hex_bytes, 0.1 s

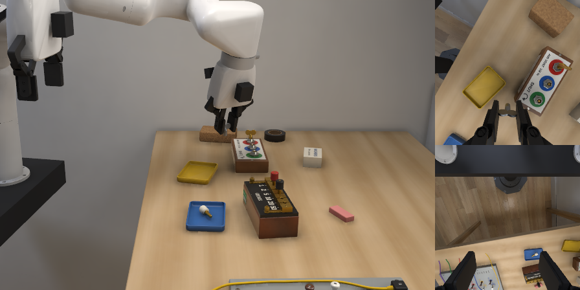R -283 222 900, 0 100 0, 15 0 99, 89. L 27 392 1266, -13 97 21, 84 0 54, 26. Camera 520, 1 34 94, 100 -2 0

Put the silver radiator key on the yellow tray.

8017FF8008008008000007EF7378AA800800800C6F
